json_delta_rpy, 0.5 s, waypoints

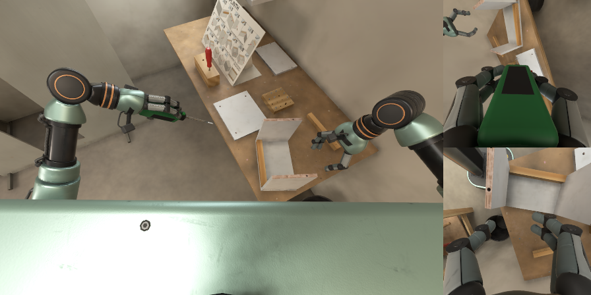R 349 -326 232, -5 22 -97, 97 24 1, 60, tips 0 -46 145, 12 32 147, -12 31 147. L 432 149 336, 17 -73 -66, 16 69 -71, 35, tips 0 26 145, 12 -26 146, -12 -26 146. Base. Camera 114 0 786, 42 0 -91, 1 -100 0

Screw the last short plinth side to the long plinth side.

{"right": {"position": {"x": -17.6, "y": -13.2, "z": -19.9}, "rotation": {"roll": -9.4, "pitch": -5.6, "yaw": 1.3}, "grip": 0.28, "thumb": {"thumb_x": 0.0, "thumb_y": 20.6, "thumb_z": -2.9}, "index": {"index_x": 0.0, "index_y": -13.0, "index_z": -2.5}, "middle": {"middle_x": 0.0, "middle_y": -12.4, "middle_z": -2.5}}, "left": {"position": {"x": -58.1, "y": -14.8, "z": -88.7}, "rotation": {"roll": -15.6, "pitch": 6.6, "yaw": -12.6}, "grip": 0.16, "thumb": {"thumb_x": 0.0, "thumb_y": -42.2, "thumb_z": -23.1}, "index": {"index_x": 0.0, "index_y": 31.8, "index_z": -12.1}, "middle": {"middle_x": 0.0, "middle_y": 36.9, "middle_z": -18.9}}, "base": {"forward": 0.0, "left": -0.1, "turn_left": 0.0}}
